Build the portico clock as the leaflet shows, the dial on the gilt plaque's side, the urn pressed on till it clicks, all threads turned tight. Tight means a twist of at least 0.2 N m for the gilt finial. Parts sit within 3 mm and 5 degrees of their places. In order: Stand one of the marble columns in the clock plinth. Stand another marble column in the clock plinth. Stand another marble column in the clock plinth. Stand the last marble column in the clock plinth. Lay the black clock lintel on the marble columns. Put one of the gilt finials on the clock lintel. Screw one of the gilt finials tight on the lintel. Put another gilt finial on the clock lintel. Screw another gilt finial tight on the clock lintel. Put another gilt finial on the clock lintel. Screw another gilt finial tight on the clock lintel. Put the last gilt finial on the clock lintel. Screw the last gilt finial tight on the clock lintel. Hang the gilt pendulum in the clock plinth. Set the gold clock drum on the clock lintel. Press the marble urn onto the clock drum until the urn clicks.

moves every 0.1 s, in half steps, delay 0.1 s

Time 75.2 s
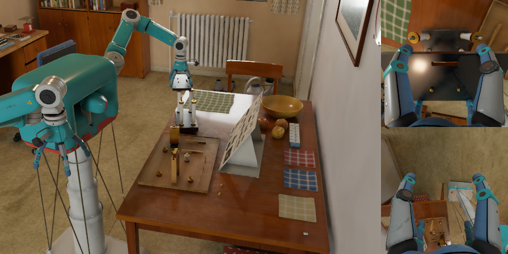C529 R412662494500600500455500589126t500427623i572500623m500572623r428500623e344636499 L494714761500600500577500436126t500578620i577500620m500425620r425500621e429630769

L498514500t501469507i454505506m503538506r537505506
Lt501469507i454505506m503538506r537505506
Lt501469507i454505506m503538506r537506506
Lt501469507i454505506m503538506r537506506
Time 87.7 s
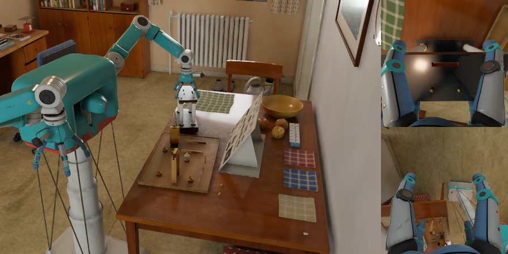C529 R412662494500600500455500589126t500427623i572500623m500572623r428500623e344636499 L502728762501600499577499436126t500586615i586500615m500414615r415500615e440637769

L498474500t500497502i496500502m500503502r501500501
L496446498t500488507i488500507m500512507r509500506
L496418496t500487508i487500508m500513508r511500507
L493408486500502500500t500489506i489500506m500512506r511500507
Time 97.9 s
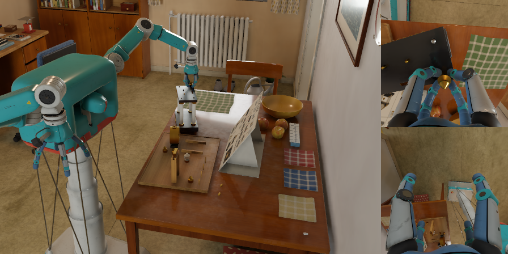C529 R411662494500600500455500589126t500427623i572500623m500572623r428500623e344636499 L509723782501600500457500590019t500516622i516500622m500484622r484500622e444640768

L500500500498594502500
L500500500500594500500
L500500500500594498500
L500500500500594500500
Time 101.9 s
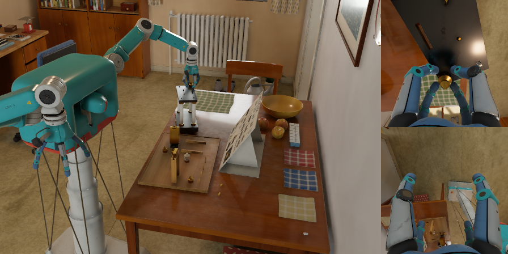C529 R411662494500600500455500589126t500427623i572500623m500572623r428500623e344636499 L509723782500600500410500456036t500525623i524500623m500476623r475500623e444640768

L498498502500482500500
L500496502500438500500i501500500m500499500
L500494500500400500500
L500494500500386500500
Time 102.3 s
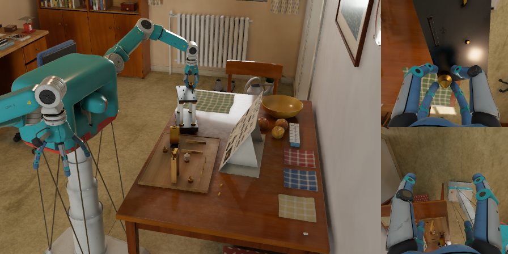C529 R412662494500600500455500589126t500427623i572500623m500572623r428500623e344636499 L509723782500600500435500424037t500525623i525500623m500475623r474500623e444640768

L500492500500384500500
L500492500500384500500
L498496500502384500500
L498498500502384500500
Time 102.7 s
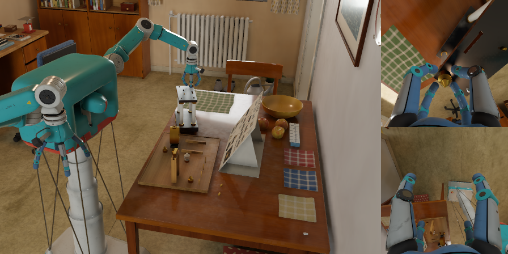C529 R412662494500600500455500589126t500427623i572500623m500572623r428500623e344636499 L509722782500600500515500401038t500525623i526500623m500474623r474500623e444640768

L498496500500384500500
L500496500500384500500
L500498502502382500500
L500498500502382500500
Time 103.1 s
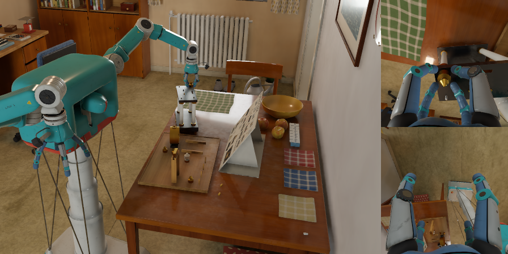C529 R411662494500600500455500589126t500427623i572500623m500572623r428500623e344636499 L509722782500600500585500448038t500525623i526500623m500474623r474500623e444640768

L498498500500384500500
L498498500500384500500
L500498500500384500500
L500498500502384500500
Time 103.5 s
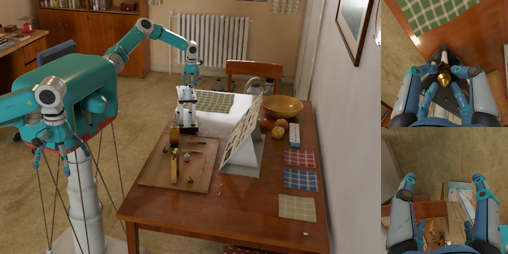C529 R411662494500600500455500589126t500427623i572500623m500572623r428500623e344636499 L509722782500600499595500531038t500525623i526500623m500474623r474500623e444640768

L500498502502384502500
L498496502500384500500
L498498500500384500500
L498498500500384500500
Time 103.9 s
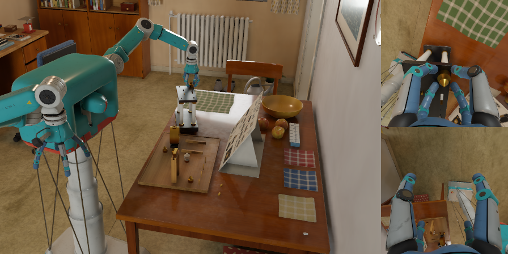C529 R412662494500600500455500589126t500427623i572500623m500572623r428500623e344636499 L509722782500600500539500592038t500525623i526500623m500474623r474500623e444640768

L500498500502384500500
L500498500502384500500
L498498500500384500500
L498498500500384500500
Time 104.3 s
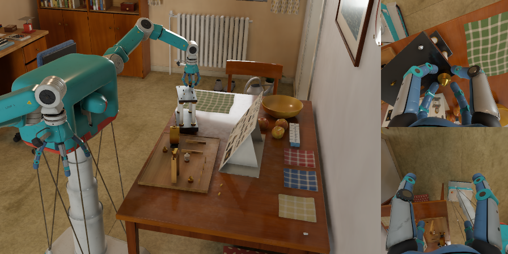C529 R412662494500600500455500589126t500427623i572500623m500572623r428500623e344636499 L509722782500600500456500590038t500525623i526500623m500474623r474500623e444640768

L500498500500384500500t500494500i494500500m500506500r507500500
L500502500500384500500t500489500i488500500m500511500r512500500
L500504500500400500500t500489500i488500500m500511500r512500500
L498502500500444502500t500498499i496500498m500504499r505500498
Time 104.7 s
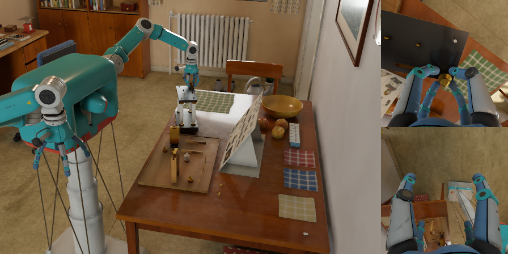C529 R412662494500600500455500589126t500427623i572500623m500572623r428500623e344636499 L509722782500600500404500529023t500518623i518500624m500482623r482500624e444640768

L500500500t500495497i492500495m500508496r509500495
Lt500490494i485500491m500514492r517500490
Lt500488494i483500491m500516491r518500490
L498496500500518498500
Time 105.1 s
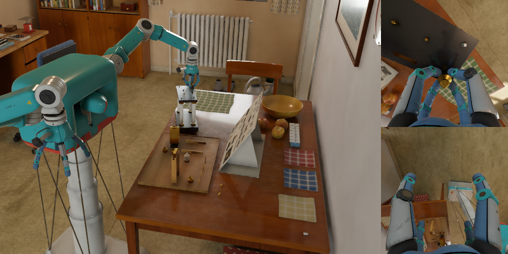C529 R412662494500600500455500589126t500427623i572500623m500572623r428500623e344636499 L509723782500600500402500522020t500517622i517500622m500484622r484500622e444641768

L500496500500558498500
L500496500500592500500m500514493
L500496500500606500500
L500496498498608500500
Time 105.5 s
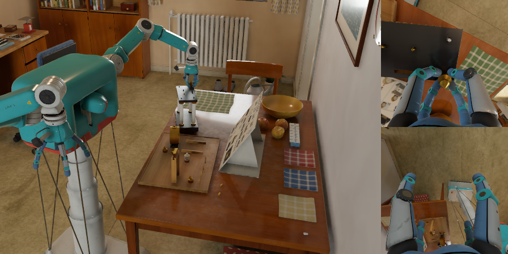C529 R412662494500600500455500589126t500427623i572500623m500572623r428500623e344636499 L509723782500600500430500572020t500517622i517500622m500484622r484500622e444641768

L500496498498608500500
L500498498498608500500
L500496498500608498500
L500496498500608498500
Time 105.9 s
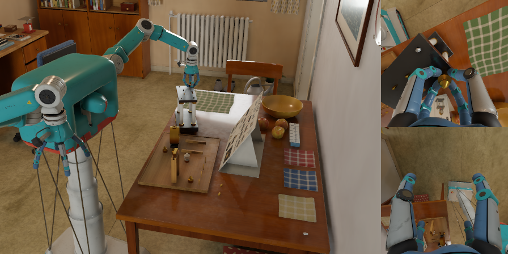C529 R411662494500600500455500589126t500427623i572500623m500572623r428500623e344636499 L509723782500600500503500600020t500517622i517500622m500484622r484500622e444640768

L500496498498608500500
L500496498498608500500
L500498498498608500500t500489494i484501492r516501492
L498496498500608498500i484501492r516501492
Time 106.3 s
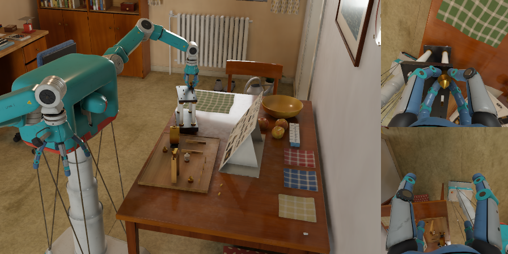C529 R411662494500600500455500589126t500427623i572500623m500572623r428500623e344636499 L509723782500600500574501568020t500517622i517500622m500484622r484500622e444640768

L498496498498608498500i484501491r516501491
L498498498498608500500i484501491r516501491
L498498498500608500500i484501491r516501491
L498496498500608500500i484501492r516501492
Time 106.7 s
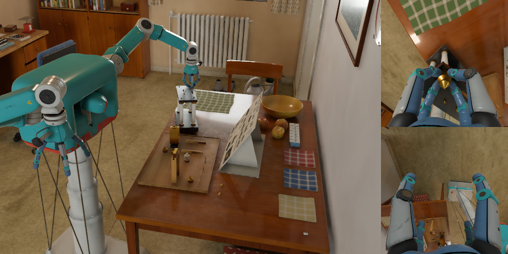C529 R412662494500600500455500589126t500427623i572500623m500572623r428500623e344636499 L509723782500600500600500495019t500517622i517500622m500484622r484500622e444640768

L498496500498608500500i484502492r516502492
L498498500498608500500i484502492r516502492
L498498500500608500500i484502492r516502492
L498496500500608500500i484502492m501515492r516502491
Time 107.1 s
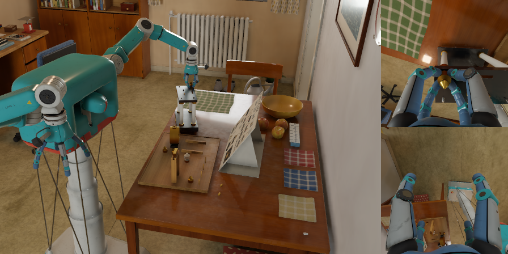C529 R412662494500600500455500589126t500427623i572500623m500572623r428500623e344636499 L509723782500600500566500425019t500516622i517500622m500484622r484500622e444640768

L498498500498608500500i484502492r516502491
L498498500498608500500i484502492m501515492r516502491
L498496500500608500500i484502492m501515492r516502491
L500498500500608500500i484502492m501515492r516502492
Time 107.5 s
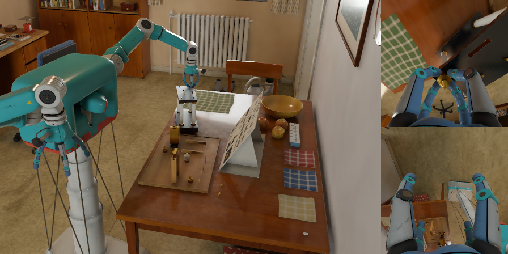C529 R412662494500600500455500589126t500427623i572500623m500572623r428500623e344636499 L509723782500600500492500400019t500516622i517500622m500484622r484500622e444640768

L500498500498608500500i484502492m501515492r516502492
L500496500498608500500t500493497i490501496m500509496r510501495
L500498500500608500500t500499499i498500499m500502499r502500499
L500498500500592500500t500501500i501500500m500499500r499500500
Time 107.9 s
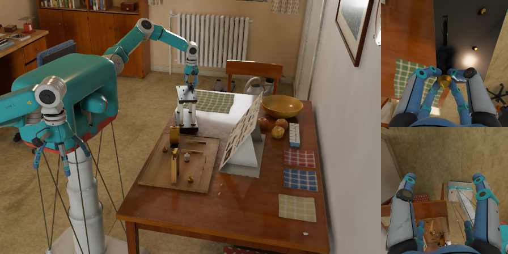C529 R412662494500600500455500589126t500427623i572500623m500572623r428500623e344636499 L509723782500600500423500436020t500517622i517500622m500483622r483500623e444640768

L498498500500550500500t500502500i503500500m500497500r498500500
Lt500503500i504500500m500497500r497500500
L500498500500502500500t500505500i505500500m500495500r494500500
Lt500505501i505500501m500494501r494500500
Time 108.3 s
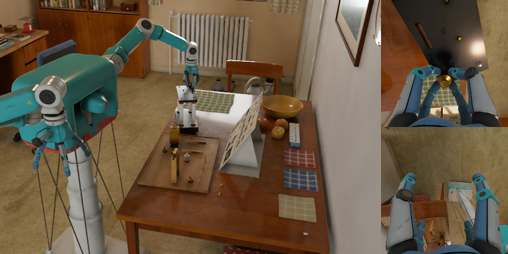C529 R412662494500600500455500589126t500427623i572500623m500572623r428500623e344636499 L509723782500600500411500455027t500521622i521500622m500480622r480500623e444640768

Lt500504501i504500501r495500500
L498496502500482500500t500503501i503500501
L498494500500438500500
L498492500500400500500i502500500m500499500
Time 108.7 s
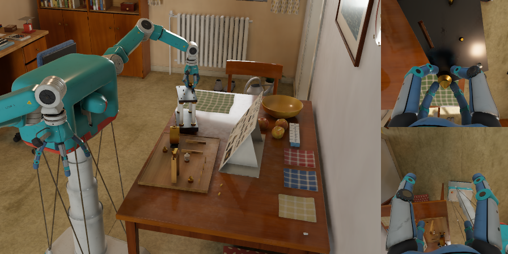C529 R412662494500600500455500589126t500427623i572500623m500572623r428500623e344636499 L509723782500600500421500438036t500525623i524500623m500476623r475500623e444640768

L498492500500386500500r499500500
L500492502502384500500m500499500
L500494500502384500500
L498496500502384500500
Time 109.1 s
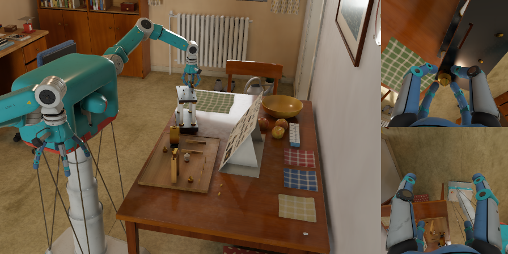C529 R412662494500600500455500589126t500427623i572500623m500572623r428500623e344636499 L509722782500600500494500400037t500525623i526500623m500475623r474500623e444640768

L498496500500384500500
L500496502500384500500
L500496502502384500500
L498498500502384500500
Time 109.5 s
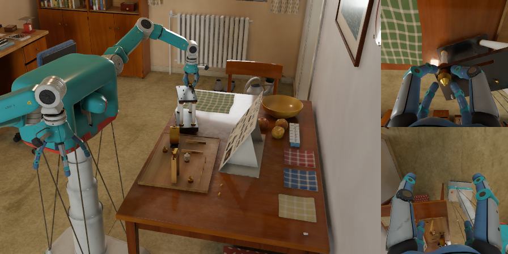C529 R412662494500600500455500589126t500427623i572500623m500572623r428500623e344636499 L509721782500600500572500431037t500525623i526500623m500475623r474500623e444640768

L498498500502384500500
L500498500500384500500
L500498500500382500500
L498498500502382500500
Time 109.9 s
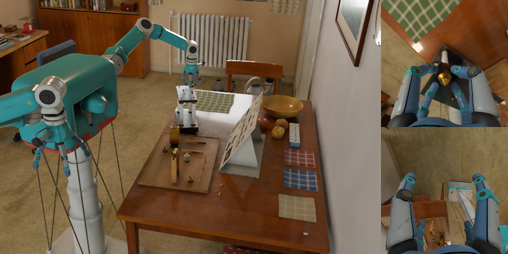C529 R412662494500600500455500589126t500427623i572500623m500572623r428500623e344636499 L509721782500600499600500510037t500525623i526500623m500475623r474500623e444640768

L498498500502384500500
L500496500500384500500
L500498500500384500500
L498498500502384500500
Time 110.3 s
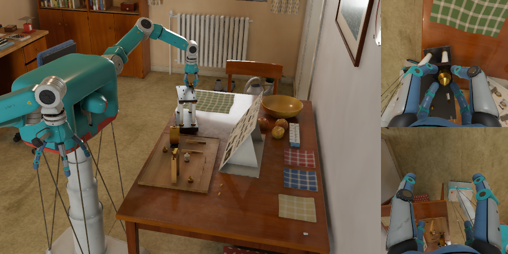C529 R412662494500600500455500589126t500427623i572500623m500572623r428500623e344636499 L509721782500600499557500582037t500525623i526500623m500475623r474500623e444639768

L498498500502384500500
L500496500500384500500
L500498500500384500500
L500498500500384500500
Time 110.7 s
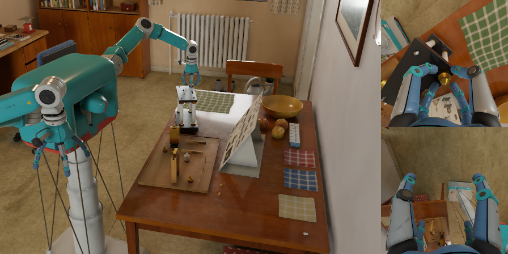C529 R412662494500600500455500589126t500427623i572500623m500572623r428500623e344636499 L509721782500600500475500597037t500525623i526500623m500475623r474500623e444639768

L498498500502384500500
L498498502502384500500t500493500i494500500m500506500r506500500
L500502500500384500500t500488500i489500500m500511500r511500500
L500506500500400500500i489500500m500511500r511500500
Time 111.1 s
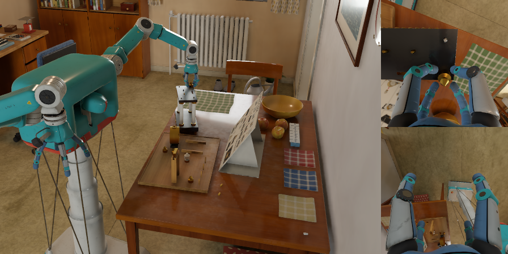C529 R411662494500600500455500589126t500427623i572500623m500572623r428500623e344636499 L509722782500600500410500544028t500520623i522500623m500478623r478500623e444639768

L498504500500446500500t500495500i495500500m500505500r505500500
L500500500500484500500t500499499r501500500
Lt500493496i493500496m500508496r507500496
Lt500488494i485500492m500516492r515500492
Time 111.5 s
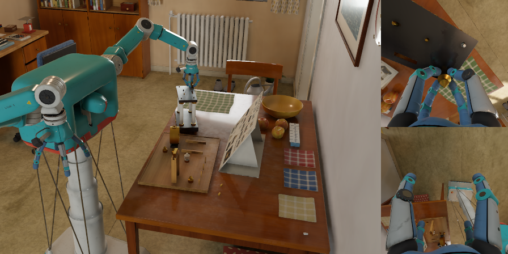C529 R411662494500600500455500589126t500427623i572500623m500572623r428500623e344636499 L509722782500600500402500521021t500517624i518500623m500482623r482500623e444640768

Lt500484492i480500489m500520489r520500489
L500496500500502500500i481500490r518500490
L500496500500536500500
L500496500498578500500
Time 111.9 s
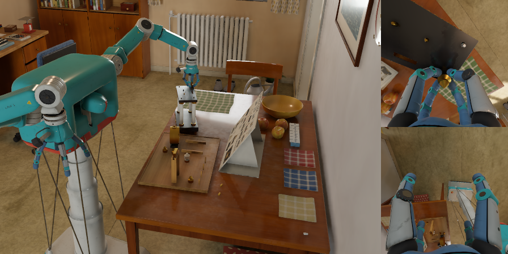C529 R412662494500600500455500589126t500427623i572500623m500572623r428500623e344636499 L509723782500600500405500531019t500516623i516500622m500483623r484500622e444640768

L500496500498602498500t500486493
L500496500500608498500
L500496500500608500500
L500496500500608500500
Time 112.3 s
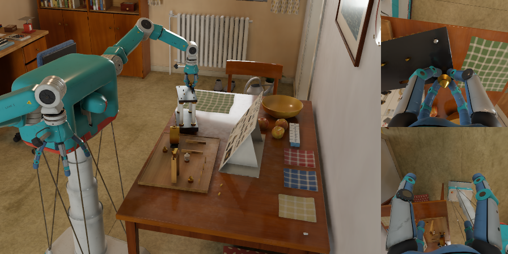C529 R411662494500600500455500589126t500427623i572500623m500572623r428500623e344636499 L509723782500600500454500589019t500516623i516500622m500483623r484500622e444640768

L500496500498608500500
L500496500498608500500
L500498500500608500500
L500498500500608498500
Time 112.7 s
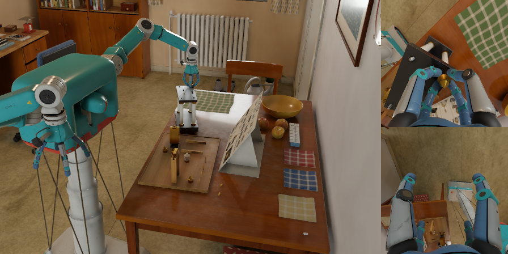C529 R412662494500600500455500589126t500427623i572500623m500572623r428500623e344636499 L509723782500600500532500595019t500515623i516500622m500483623r484500622e444640768

L500496500500608500500
L500496498500608500500
L500498498498608500500
L500498498498608500500
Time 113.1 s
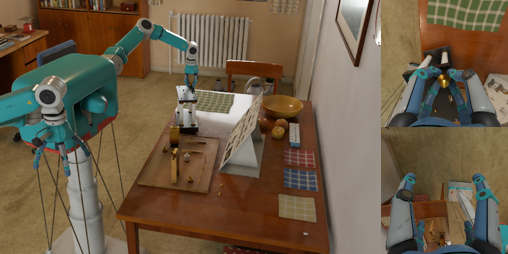C529 R411662494500600500455500589126t500427623i572500623m500572623r428500623e344636499 L509723782500600500590500544019t500515623i516500622m500483623r484500622e444640768

L500498498498608500500
L500498498500608500500
L500496498500608500500
L498496500498608500500
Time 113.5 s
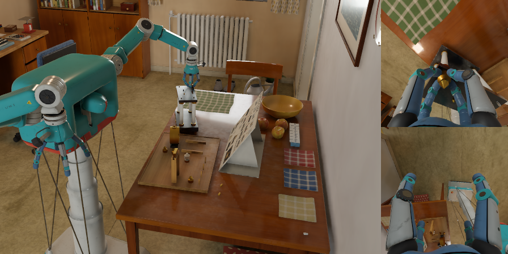C529 R411662494500600500455500589126t500427623i572500623m500572623r428500623e344636499 L509723782500600500594500466019t500515623i516500623m500483623r484500622e444640768

L498498500498608500500
L498498500500608500500
L498498500500608500500
L498498500498608500500
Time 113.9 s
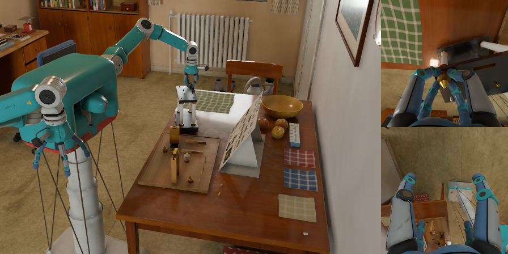C529 R412662494500600500455500589126t500427623i572500623m500572623r428500623e344636499 L509723782500600500541500409019t500515623i516500622m500483623r484500622e444640768

L498498500498608500500
L498498500500608500500
L498498500500608500500
L498498500500608500500t500488494i485500492m500517491r515500493
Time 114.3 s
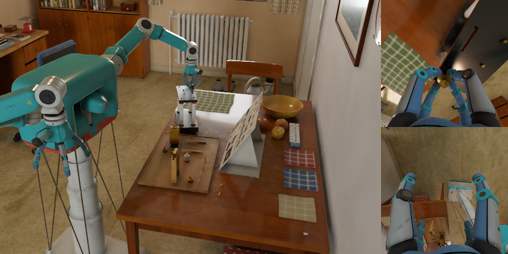C529 R412662494500600500455500589126t500427623i572500623m500572623r428500623e344636499 L509723782500600500463500407019t500515623i516500622m500483623r484500622e444640768

L500498500498608500500t500495498i493500498m500507497r506500498
L500498500498606500500t500501500i501500500m500499500r499500500
L498498500500572500500t500502500i502500500m500498500r498500500
L498498500500530500500t500503500i503500500m500497500r497500500
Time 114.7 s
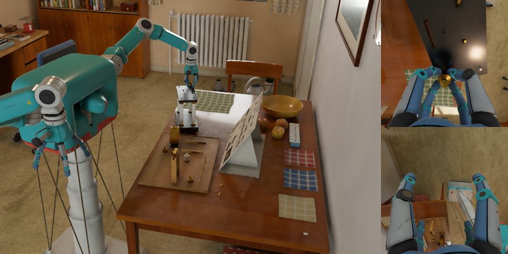C529 R411662494500600500455500589126t500427623i572500623m500572623r428500623e344636499 L509723782500600500412500453023t500517624i518500623m500481623r482500623e444640768

Lt500504500i504500500m500497500r497500500
Lt500508500i507500500m500493500r492500500
Lm500494500r494500500
L500496500502482500500m500496500
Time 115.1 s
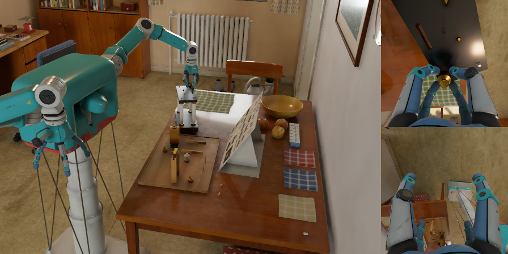C529 R411662494500600500455500589126t500427623i572500623m500572623r428500623e344636499 L509723782500600499411500455035t500524623i523500623m500476623r476500623e444640768

L500496500502438500500
L500494502500400500500
L500492502500386500500
L500492500502384500500
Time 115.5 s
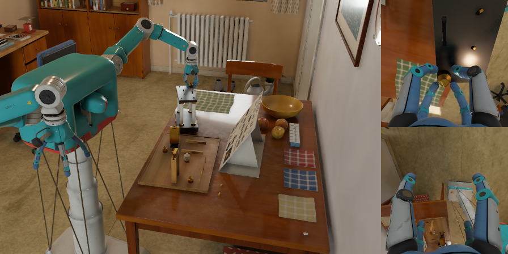C529 R412662494500600500455500589126t500427623i572500623m500572623r428500623e344636499 L509722782500600500454500411038t500526623i525500623m500475623r474500623e444640768

L500494500502384500500
L500498502502384500500
L500498502502382500500
L498498500502382500500
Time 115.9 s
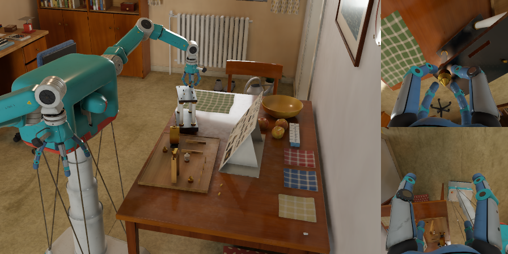C529 R412662494500600500455500589126t500427623i572500623m500572623r428500623e344636499 L509722782500600500537501407038t500526623i525500623m500475623r474500623e444640768

L498498500502384498500
L498498500500384498500
L500498500500384498500
L500498502502384500500
